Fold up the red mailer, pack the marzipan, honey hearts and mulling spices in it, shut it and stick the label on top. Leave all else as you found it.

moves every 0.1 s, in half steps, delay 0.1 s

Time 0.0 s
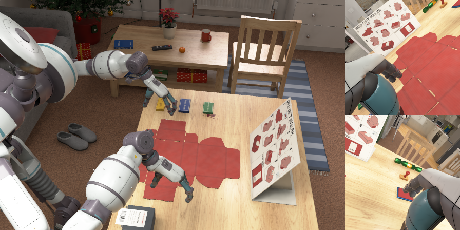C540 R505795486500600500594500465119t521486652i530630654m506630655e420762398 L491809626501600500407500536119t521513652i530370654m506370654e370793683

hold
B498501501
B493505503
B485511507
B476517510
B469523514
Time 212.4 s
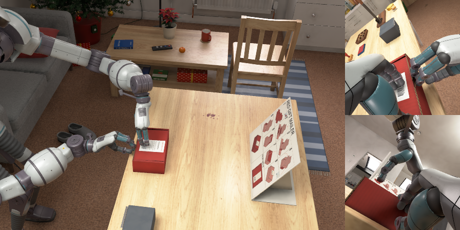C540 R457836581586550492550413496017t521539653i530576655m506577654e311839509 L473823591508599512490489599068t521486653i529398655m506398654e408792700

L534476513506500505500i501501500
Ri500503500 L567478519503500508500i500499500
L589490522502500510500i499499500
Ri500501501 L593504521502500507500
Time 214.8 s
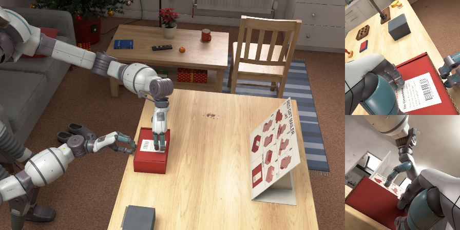C540 R458836581586550492550414495018t521539653i530577655m506577654e311839510 L492822582500599514491486599069t521486653i530397654m506397654e418785681

L456510506500500494500
L448510506500500494500
L447510508500500494500e478516542
L444510508i501500501
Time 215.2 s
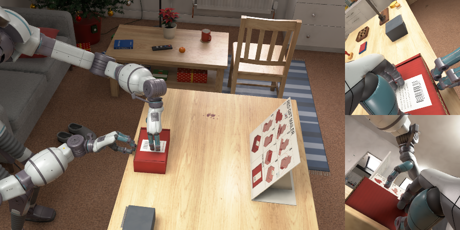C540 R458836581586550492550414496018t521539653i530577655m506577654e311839510 L485823583503599513490488599068t521486653i529398654m506397654e415788686

L444510508501502496500
L445510506501500496500
L459510506i502500500
hold
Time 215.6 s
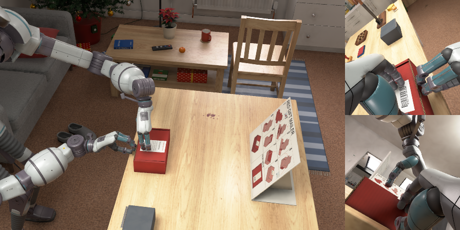C540 R458836581586550492550414496018t521539653i530577655m506577654e311839510 L475823584507599512490489599068t521486653i529398655m506397654e410791694

hold
hold
R487498502t500496501i500504500m500503501 L501494501503502503500t500503500i501496500m500498500
R473492502500502500500t500493501i500507500m500507501 L503474506504502504500t500506500i501491500m500494500
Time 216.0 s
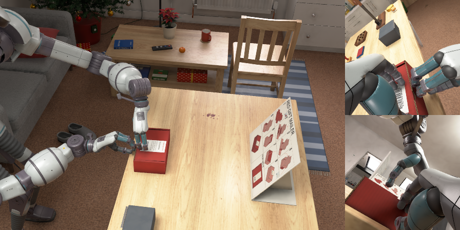C540 R458836581586550492550414496018t521539653i530577655m506577654e311839510 L472823584508599512490489599068t521486653i530399654m506397654e409792695

R459478492t500490500i500510499m500510500 L505440518510502510500t500509500i500488500m500491500
R454460476t500489500i500511500m500511500 L503416535515500514500i499493500
R457452458500500506500t500488500i500511500m500511500e471480452 L500422562513500512500i499498500
R468454449500500508500t500490500i500509500m500509500e481474441 L493444587509500508500
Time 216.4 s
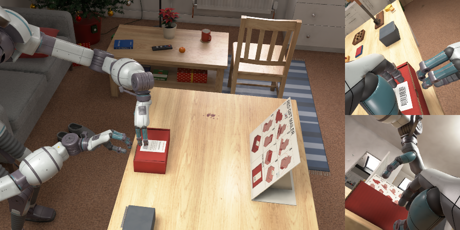C540 R451832579586550491550414495037t521530653i530587654m506587655e305838507 L473813587502599517491483598085t521494653i531387655m506389654e414786694

R481452444502500510500i500506500e492470438 L488462607
R488454442500500511500e498468438 L487466611
R491454439500500511500e502464436 L486470610
R492454435500502511500e506460435 L487470605
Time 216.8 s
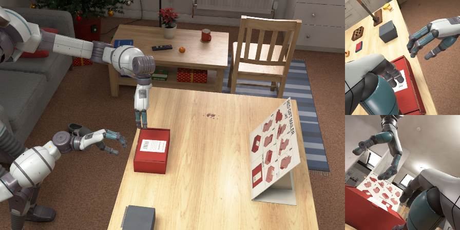C540 R446822569582556492556417495055t521520653i530596655m506596655e303832495 L470804607499598520492480598087t521495653i530388655m506388654e411781707

R492452435502502513500 L487470605
R492454435502500513500 L486468607
R492454438502500513500 L487468608
R491456442500500511500e509448435 L488472601
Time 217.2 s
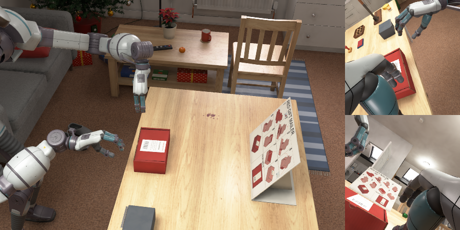C540 R444814556577563493563422494056t521520653i530596655m506596655e304823481 L468797628499598520492480598087t521495653i530388655m506388654e403776723

R494470462e508464456 L492482564e475476545
Re505484483 L497494524
L501498501
hold
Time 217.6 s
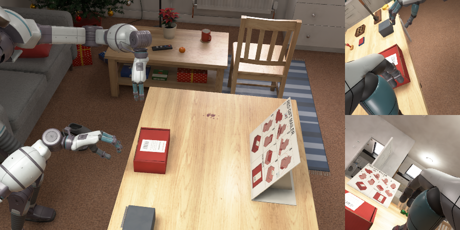C540 R442807548574567493567426494056t521520653i530596655m506596655e305816472 L466793642499598520492480598087t521495653i530388655m506388654e397772733

hold
hold
hold
hold
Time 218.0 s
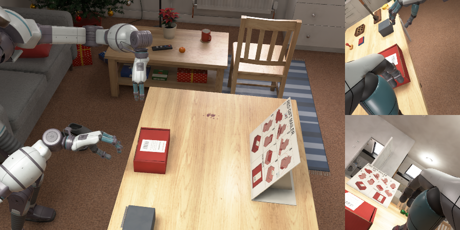C540 R443808548574567493566426494056t521520653i530596655m506596655e305816472 L466793641499598521492479598087t521495653i530388655m506388654e397772733

hold
hold
hold
hold
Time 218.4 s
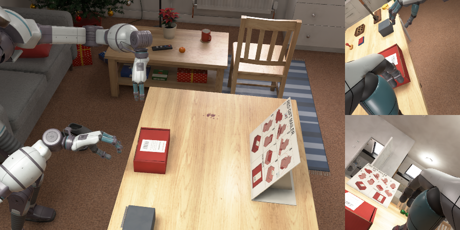C540 R443808548574567493566426494056t521520653i530596655m506596655e305816472 L466793641499598521492479598087t521495653i530388655m506388654e397772733

hold
hold
hold
hold
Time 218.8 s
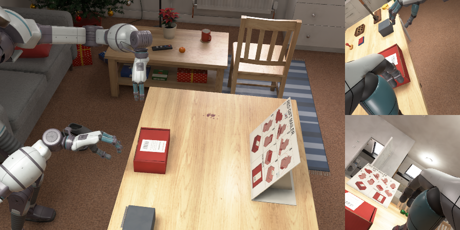C540 R443808548574567493566426494056t521520653i530596655m506596655e305816472 L466793641499598521492479598087t521495653i530388655m506388654e397772733

done
